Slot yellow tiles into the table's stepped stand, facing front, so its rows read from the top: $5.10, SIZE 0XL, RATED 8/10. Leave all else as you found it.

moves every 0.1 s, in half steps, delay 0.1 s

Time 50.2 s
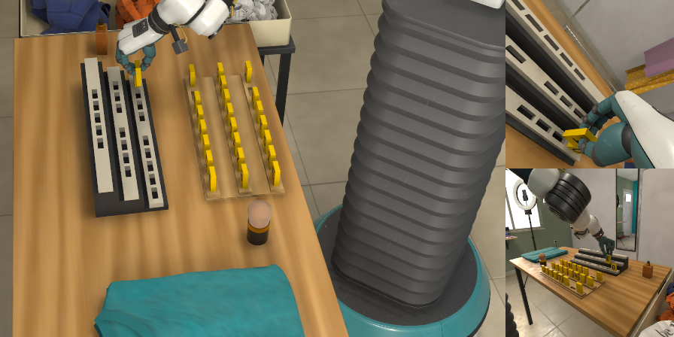C545 R452806629498597525402503480006t515535624i524556625m507556625r490542556l478542551e534738676

R504512499
hold
hold
hold
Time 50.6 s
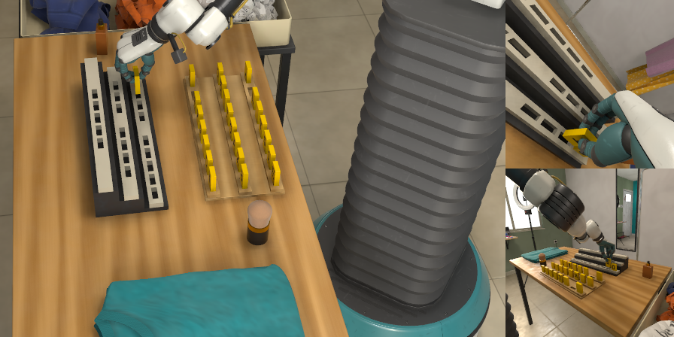C545 R451812629497597525402502480006t515535624i524556625m507556625r490542556l478542551e536742673

R504500499502498499500
R504504499502496501500
R503508497503494503500
R503508497503496503500
R504506499
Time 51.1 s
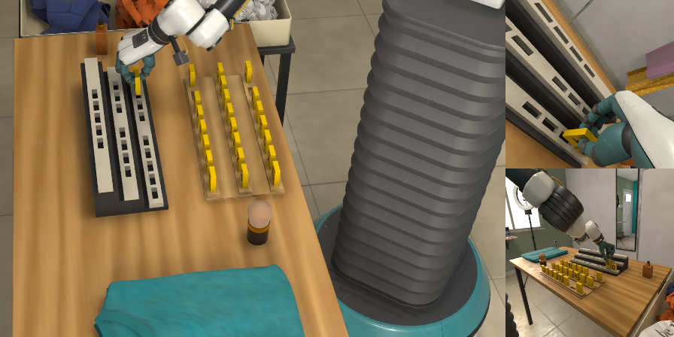C545 R452813629496596527403502477006t515535624i524556625m507556625r490542556l478542551e537743672

R502504499
R500506500
R502506499
R502508499
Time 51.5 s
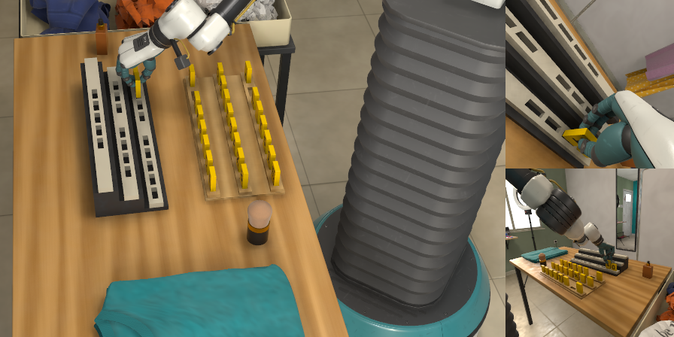C545 R452815629495596527403501477006t515535624i524556625m507556625r490542556l478542551e538744671

R501508498
R501506498
R501502498
R502500499
